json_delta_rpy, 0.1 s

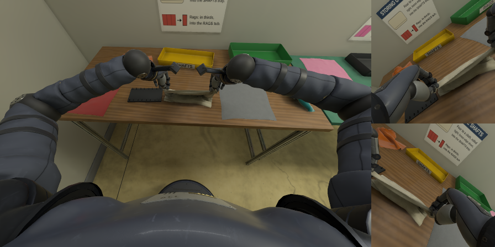R 550 -93 958, 6 9 -99, 100 5 7, 0, tips 16 51 120, 18 57 126, 4 53 125, -12 49 121, -28 51 109. L 550 116 960, 6 -9 -99, -100 7 -6, 0, tips 15 -52 119, 24 -52 124, 5 -53 124, -13 -50 122, -28 -52 109. Base. Head 3 58. Camera 119 4 1352, 53 3 -85, 5 -100 0

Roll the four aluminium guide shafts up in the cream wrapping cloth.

{"right": {"position": {"x": -2.7, "y": 0.3, "z": -3.1}, "grip": 0.01}, "left": {"position": {"x": -3.1, "y": -0.3, "z": -2.8}}}
